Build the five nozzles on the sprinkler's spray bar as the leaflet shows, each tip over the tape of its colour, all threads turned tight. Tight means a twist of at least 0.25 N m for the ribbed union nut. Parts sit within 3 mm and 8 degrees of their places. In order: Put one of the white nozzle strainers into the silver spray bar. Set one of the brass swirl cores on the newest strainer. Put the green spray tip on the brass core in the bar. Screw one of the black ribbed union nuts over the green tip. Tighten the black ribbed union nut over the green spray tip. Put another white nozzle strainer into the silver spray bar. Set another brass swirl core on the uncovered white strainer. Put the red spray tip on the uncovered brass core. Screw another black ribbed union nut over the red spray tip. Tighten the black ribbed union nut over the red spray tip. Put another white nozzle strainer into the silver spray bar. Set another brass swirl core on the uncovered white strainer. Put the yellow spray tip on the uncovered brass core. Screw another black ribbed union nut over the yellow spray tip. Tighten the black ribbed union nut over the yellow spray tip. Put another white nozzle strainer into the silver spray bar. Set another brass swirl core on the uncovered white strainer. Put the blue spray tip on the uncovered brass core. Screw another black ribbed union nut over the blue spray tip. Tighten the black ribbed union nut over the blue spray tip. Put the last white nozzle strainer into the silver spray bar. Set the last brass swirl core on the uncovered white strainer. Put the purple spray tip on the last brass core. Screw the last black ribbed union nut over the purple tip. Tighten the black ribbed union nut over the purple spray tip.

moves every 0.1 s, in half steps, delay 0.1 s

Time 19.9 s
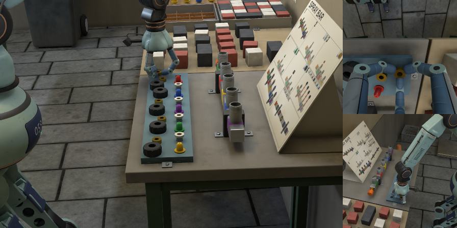C524 R484657667500600500551500586018t500482631i515508631m486508631e440528634

R505412497
R518404495
R534404491
R555420483
R573436478
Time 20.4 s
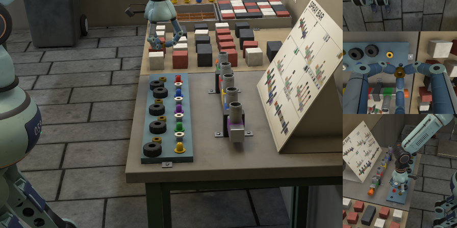C524 R490633665500600500551500586018t500482632i515508631m486509631e432518628

R587456474
R596474472
R600490471
R600498471
R596502472
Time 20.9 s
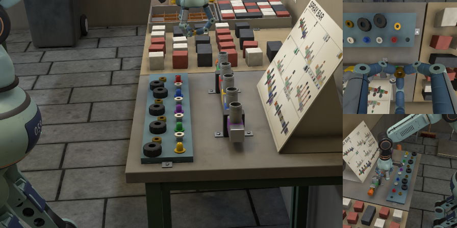C524 R515624658499600500551500586018t500482632i515508631m486509631e441524625

R590504472
R569508479i494497497m505496496
R546510486
R523506494
hold
